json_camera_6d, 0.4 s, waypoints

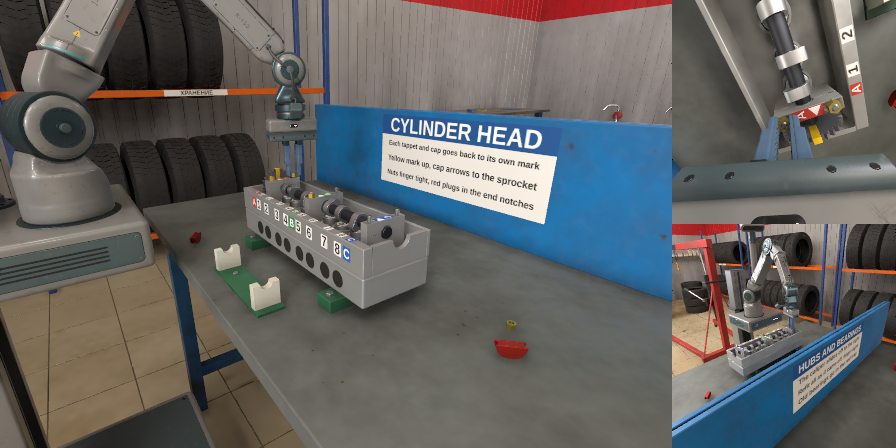R -102 -128 912, 1 94 35, -94 13 -31, 12. Base. Camera 1156, -1 -94 -34
{"arm": {"position": [-0.102, -0.128, 0.912], "rotation": [0.331, 0.324, -0.886, -0.943, 0.127, -0.306], "gripper": 0.012}, "base": [0.000, 0.000, 0.000]}

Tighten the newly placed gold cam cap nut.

{"arm": {"position": [-0.102, -0.126, 0.913], "rotation": [-0.489, 0.314, -0.814, -0.872, -0.159, 0.463], "gripper": 0.000}, "base": [0.000, 0.000, 0.000]}
